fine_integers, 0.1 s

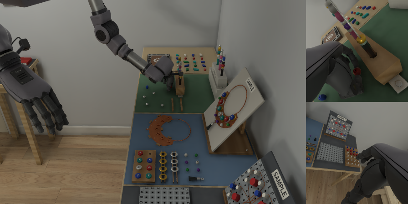R 430 -399 373, 0 0 -100, 100 0 0, 96, tips 15 -12 123, 26 105 124, 5 106 125, -16 106 122, -40 102 103. L 374 420 9, 0 3 -100, 35 -94 -3, 7, tips 16 -30 108, 22 -59 109, 5 -43 70, -11 -40 62, -27 -37 57. Base. Camera 942 -742 777, -42 72 -55, 87 49 -1
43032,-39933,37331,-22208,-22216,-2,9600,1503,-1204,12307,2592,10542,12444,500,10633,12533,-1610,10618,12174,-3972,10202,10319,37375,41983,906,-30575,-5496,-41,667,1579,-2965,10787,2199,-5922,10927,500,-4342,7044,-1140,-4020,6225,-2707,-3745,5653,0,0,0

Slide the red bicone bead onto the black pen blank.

43028,-39930,37329,-22209,-22217,-1,9600,1499,-1201,12307,2591,10539,12445,500,10631,12533,-1610,10615,12175,-3972,10200,10320,37478,42110,4559,-30678,-4895,-55,0,1627,-3174,10705,2199,-5525,10828,500,-4340,6822,-1139,-4070,6003,-2707,-3749,5502,0,-2,0
